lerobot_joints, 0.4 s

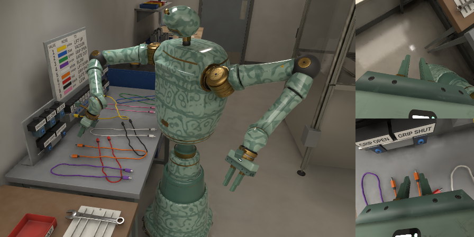R joints 87 41 -117 107 73 -91 150, 478 -274 88, 37 -35 -86, -67 -74 1, 26. L joints 50 128 -103 138 33 -15 56, 190 480 153, 50 0 -87, -1 -100 0, 25. Torso joints 422. Base. Camera 822 941 827, -55 -69 -47, -80 60 5
{"right_j1.pos": 87.4, "right_j2.pos": 41.3, "right_j3.pos": -117.5, "right_j4.pos": 106.8, "right_j5.pos": 73.4, "right_j6.pos": -91.3, "right_j7.pos": 150.2, "right_grip.pos": 23, "left_j1.pos": 50.0, "left_j2.pos": 128.4, "left_j3.pos": -103.3, "left_j4.pos": 138.0, "left_j5.pos": 32.8, "left_j6.pos": -14.5, "left_j7.pos": 56.3, "left_grip.pos": 23, "t1.pos": 421.8, "forward.pos": 0.0, "left.pos": 0.0, "turn_left.pos": 0.0}

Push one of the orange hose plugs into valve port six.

{"right_j1.pos": 83.4, "right_j2.pos": 40.3, "right_j3.pos": -117.6, "right_j4.pos": 102.8, "right_j5.pos": 68.7, "right_j6.pos": -87.5, "right_j7.pos": 149.0, "right_grip.pos": 23, "left_j1.pos": 50.1, "left_j2.pos": 128.4, "left_j3.pos": -103.3, "left_j4.pos": 138.1, "left_j5.pos": 32.8, "left_j6.pos": -14.6, "left_j7.pos": 56.3, "left_grip.pos": 23, "t1.pos": 421.8, "forward.pos": 0.1, "left.pos": -0.1, "turn_left.pos": 0.0}
